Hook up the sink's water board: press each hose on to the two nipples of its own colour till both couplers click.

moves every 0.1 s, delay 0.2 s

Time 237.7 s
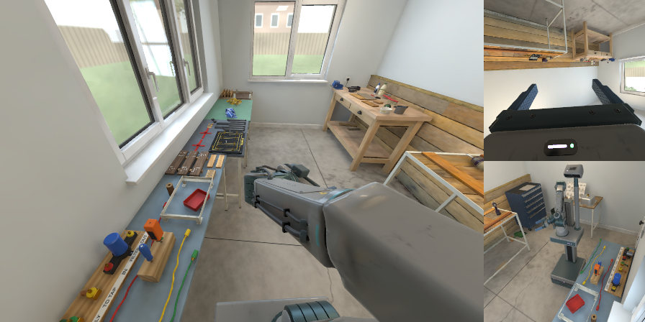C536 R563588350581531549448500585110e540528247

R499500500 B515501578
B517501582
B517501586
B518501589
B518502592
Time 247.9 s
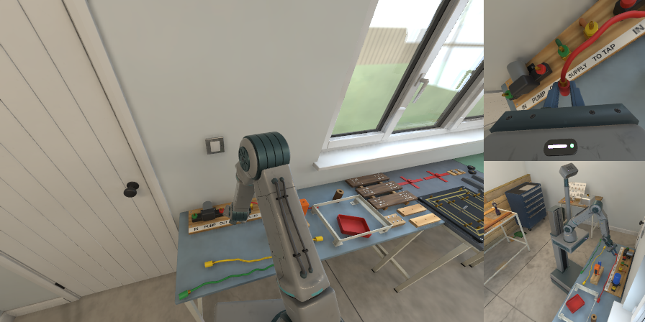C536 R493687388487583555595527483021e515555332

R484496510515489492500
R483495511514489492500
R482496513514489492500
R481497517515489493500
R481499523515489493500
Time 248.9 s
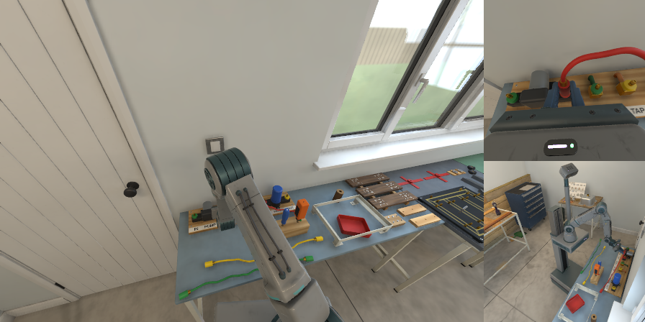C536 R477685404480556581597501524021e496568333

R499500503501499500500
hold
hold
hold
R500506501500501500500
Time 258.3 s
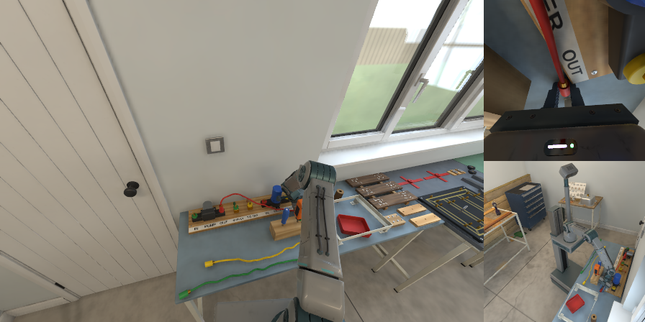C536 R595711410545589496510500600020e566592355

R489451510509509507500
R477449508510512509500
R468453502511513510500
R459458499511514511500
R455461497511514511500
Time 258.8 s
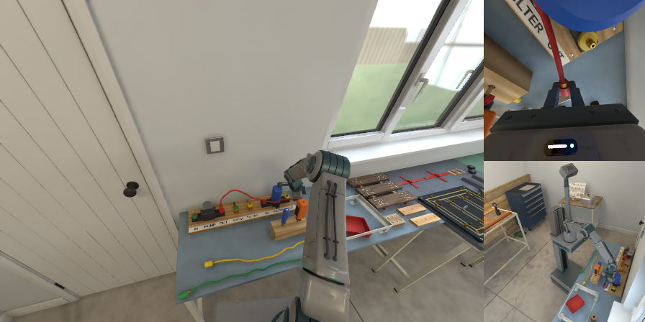C536 R587689414534594504527486595020e567575347

R453463496511514512500e493466478
R453464496511514512500e492468477
R456466497511514512500e491471478
R459471497511514511500e488474479
R463477498512514510500
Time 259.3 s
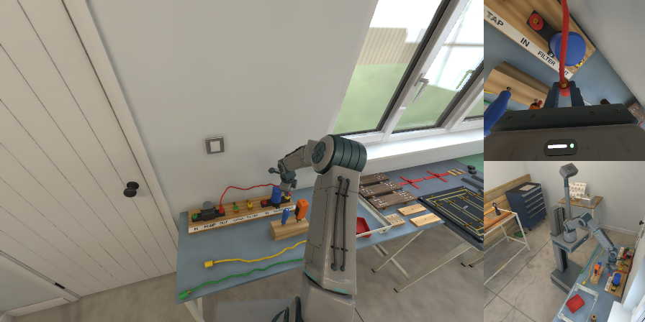C536 R565671413518597517553476582020e562557336

R467483499512514510500
R472490500512513510500
R477496501513513510500
R482503501513513509500
R485507502513514509500
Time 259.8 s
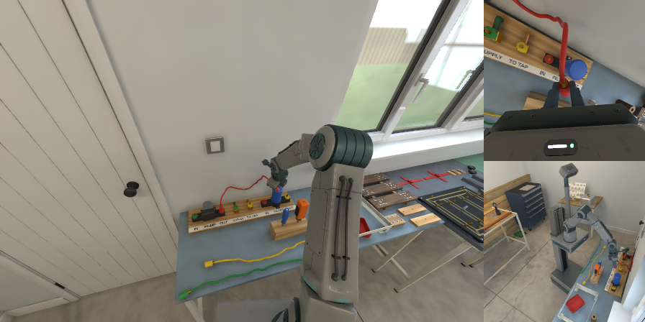C536 R549663412507594534574472561020e554549328

R487511502513514508500
R488512502514514508500
R488512502514514508500
R489511502514514508500
R490511503514514508500
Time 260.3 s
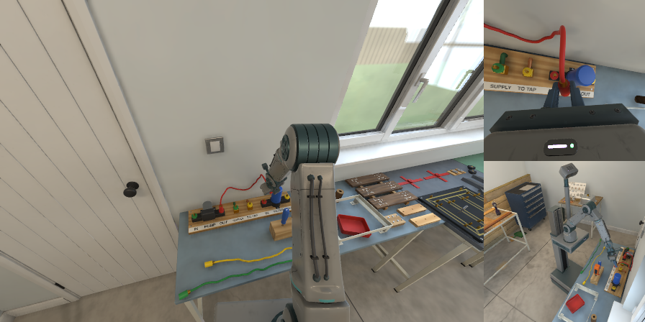C536 R543668413505584554590473534020e534548329

R491511503514514508500
R491511502513514508500
R491511502513514508500
R492512503514514508500
R495515506514514508500
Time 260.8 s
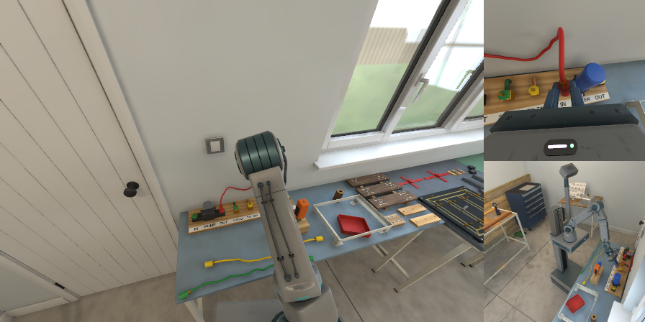C536 R537673415509570571598482506020e511557332

R501519512513513508500
R507521517512512508500
R509519517510510507500
R509515514507507505500
R505509508504504503500
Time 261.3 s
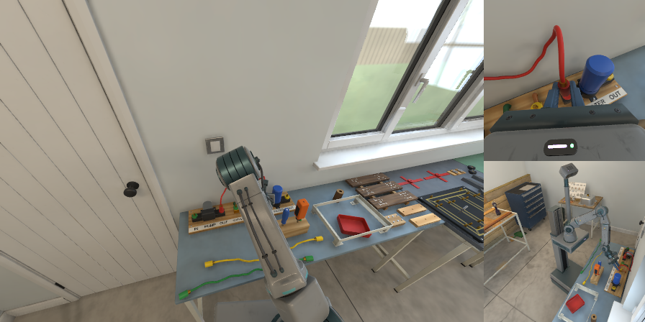C536 R538682421517555582598497482020e502572340

R503505504502502501500
hold
R500500501
hold
hold
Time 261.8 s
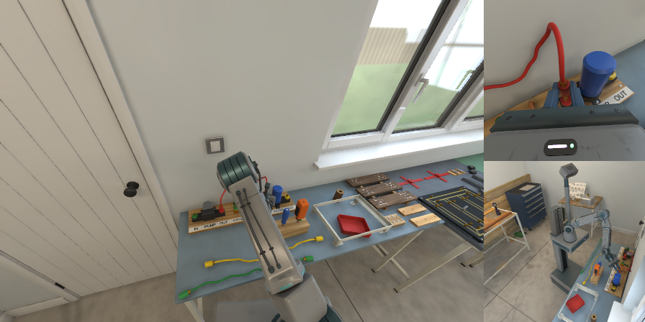C536 R540685423519553583598500478020e502576343

hold
R500506499500501500500
R500512499
R500515499500501500500
R500513500
R500512499
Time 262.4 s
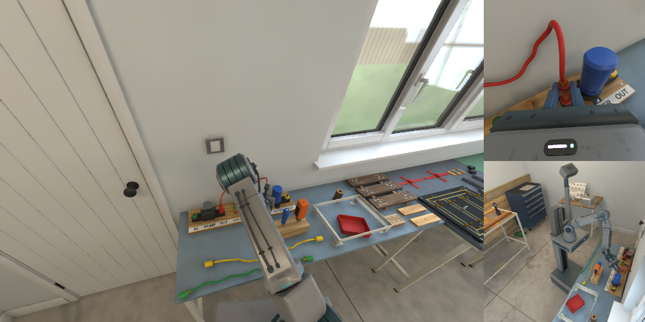C536 R540688423520553583597500477020e501580344

R500510500
R501506500
R500502500
hold
hold
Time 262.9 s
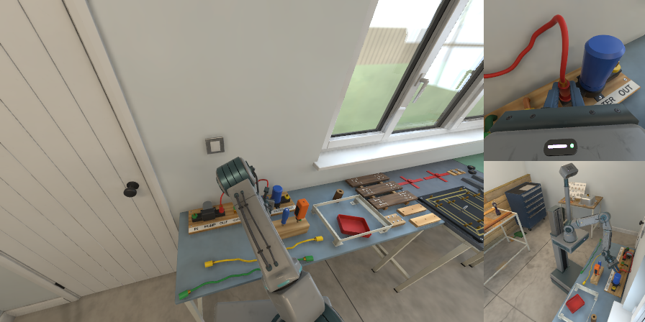C536 R540692423520552583597500477020e500583346

R500506500
R500511501
R501515501498500501500
R501515502
R501516503
R501514503
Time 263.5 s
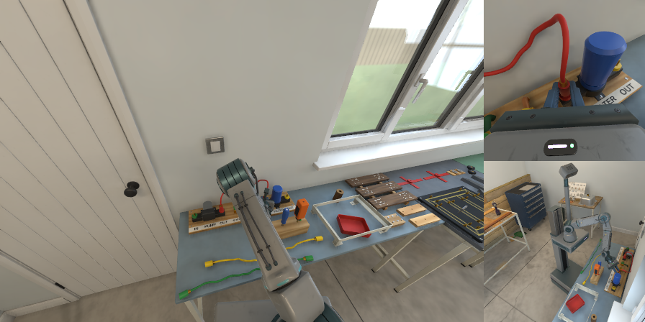C536 R540694424519552583597501477020e501585348

R500514503497500500500
R500513502
R500507501498500500500
R500501500499500500500
R500498499500500499500
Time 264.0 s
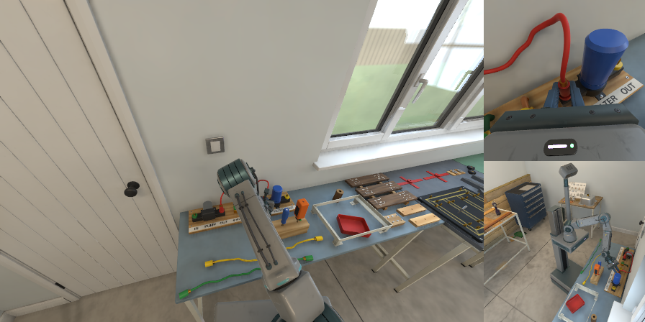C536 R540694424519552583597501477020e501585347

R500497499
R500496499
hold
hold
R500496499501500500514
hold
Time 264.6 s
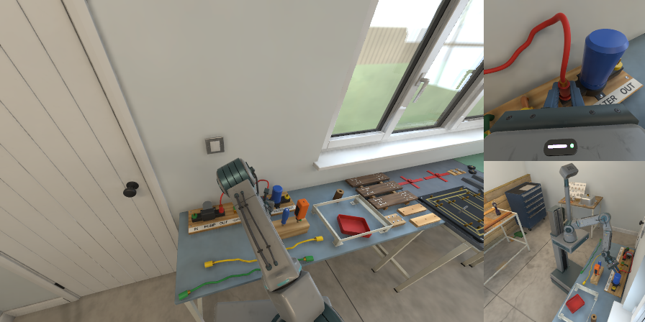C536 R540694423520553583597500477020e500585346

hold
hold
R499498495
R497489487
R495477477499499499500
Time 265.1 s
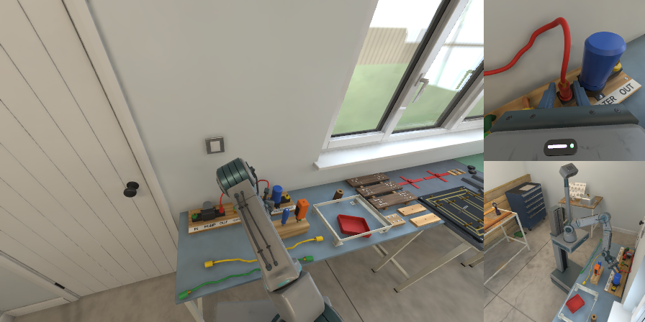C536 R540693422520552583597500477034e500584345

R493467469e493464475
R493462465497496497528e495457469
R494461466493492494500
R496462470490488491500
R498465474489487489500
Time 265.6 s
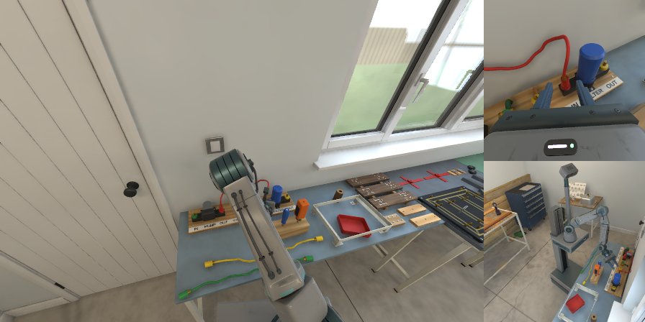C536 R537678408517555582598495482062e499566334

R498467476489487488500
R498468477489487489500
R498467476489486489500
R499467475489486489500
R499467476489486489500
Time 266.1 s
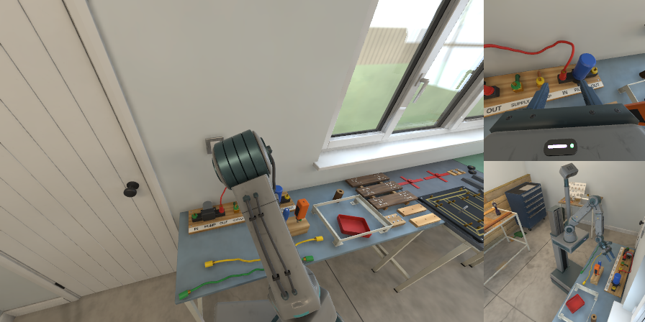C536 R535661395511567573597476508062e507545314

R499467476488487489500
R501469476488487489500
R502471476489487489500
R507477477489487489500
R513482479489487488500
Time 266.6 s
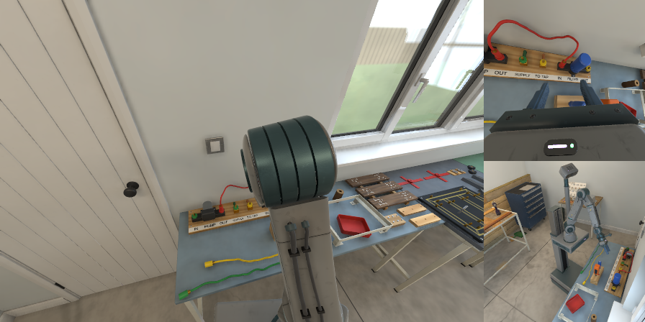C536 R535645383509579561586462536062e521531292

R520489480490487488500
R525495481490486488500
R532503482490486488500
R538509484491487487500
R543515485491487487500
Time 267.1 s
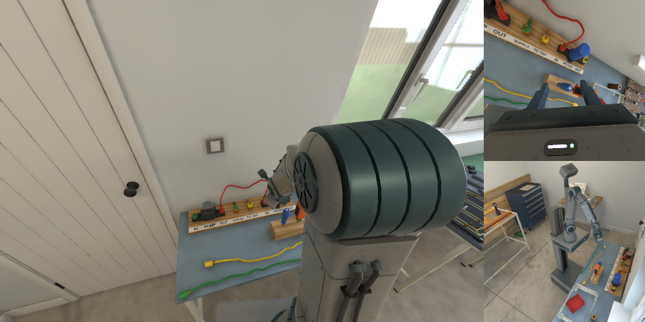C536 R546640372513586549565456561062e533527282

R547519485491487487500
R551521486491487487500
R551523487491486487500
R551523487491486487500
R551523486491487487500
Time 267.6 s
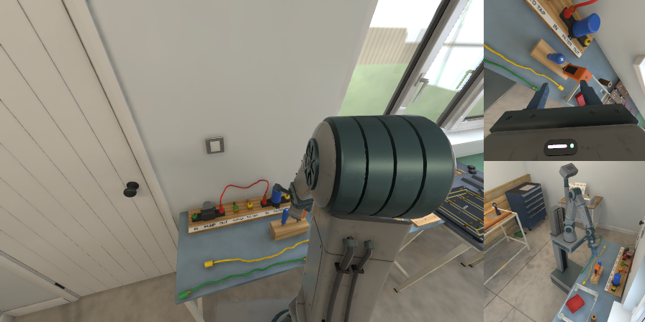C536 R568649365522589539539455581062e536528290

R547524488491487487500
R541527490491487487500
R535530494491487487500
R528532496491486487500
R521535499490486487500
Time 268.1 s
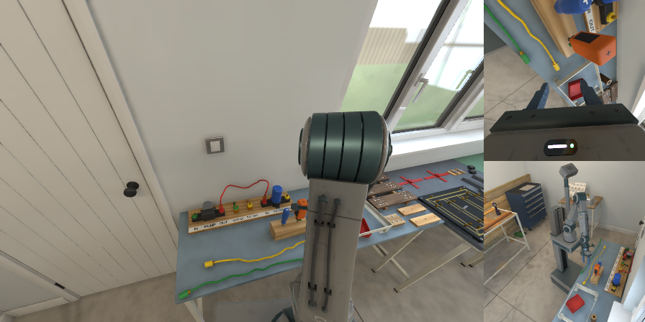C536 R590662359534589531510464593062e538535309

R514538502490487487500
R511540504490488487500
R509541505490488487500
R509540504490487488500
R508539504490487488500
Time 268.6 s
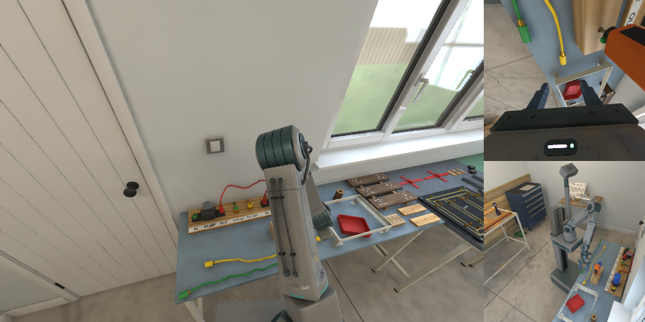C536 R598681360546585525481482597062e523558337

R507533503491489490500
R505525503493492492500
R504515502496495495500
R502508500
R501504500500499499500
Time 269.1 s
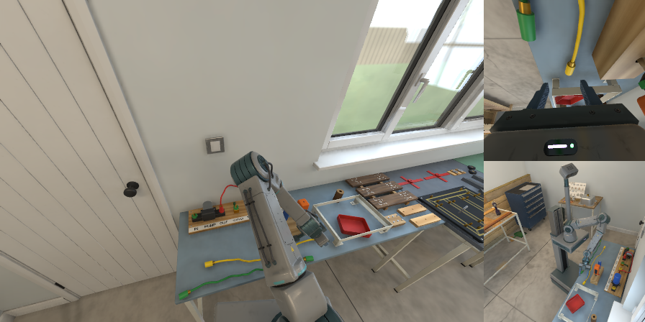C536 R601696362555580522464499593062e510583350

hold
hold
hold
hold
R502507504
R505515508
